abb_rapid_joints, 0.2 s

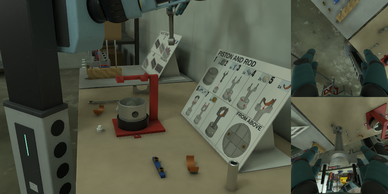R joints 118 64 -95 88 -48 103 18, 439 -268 410, -14 48 -87, -96 -29 0, 102, tips 19 -59 131, 19 59 131, -19 51 132, -19 -52 132. L joints 146 72 -114 108 -65 113 -53, 377 345 422, 0 0 -100, 0 -100 0, 112, tips 19 66 131, 19 -66 131, -19 -66 131, -19 66 131. Torso joints 741. Base. Camera -616 -765 416, 80 50 -33, 53 -85 0
T_ROB_R: MoveAbsJ [117.5,64.2,-95.1,88.4,-48.1,102.8,17.6], vmax, fine, tool0;
T_ROB_R: g_MoveTo 101.5;
T_ROB_R: Set_thumb [18.6,-59.2,131.2];
T_ROB_R: Set_index [18.6,58.6,131.2];
T_ROB_R: Set_middle [-18.6,50.7,132.5];
T_ROB_R: Set_ring [-18.6,-52.1,132.5];
T_ROB_L: MoveAbsJ [146.1,72.5,-114.1,107.7,-65.0,113.3,-53.0], vmax, fine, tool0;
T_ROB_L: g_MoveTo 111.7;
T_ROB_L: Set_thumb [18.6,66.1,131.1];
T_ROB_L: Set_index [18.6,-66.1,131.1];
T_ROB_L: Set_middle [-18.6,-66.1,131.1];
T_ROB_L: Set_ring [-18.6,66.1,131.0];
Set_torso [741.1];
Set_base [0.0,0.0,0.0];

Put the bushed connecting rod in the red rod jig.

T_ROB_R: MoveAbsJ [117.6,64.2,-95.0,88.4,-47.9,102.9,17.6], vmax, fine, tool0;
T_ROB_R: g_MoveTo 101.9;
T_ROB_R: Set_thumb [18.6,-59.3,131.2];
T_ROB_R: Set_index [18.6,58.9,131.2];
T_ROB_R: Set_middle [-18.6,29.3,133.1];
T_ROB_R: Set_ring [-18.6,-30.4,133.3];
T_ROB_L: MoveAbsJ [146.2,72.6,-114.1,107.8,-65.0,113.3,-53.0], vmax, fine, tool0;
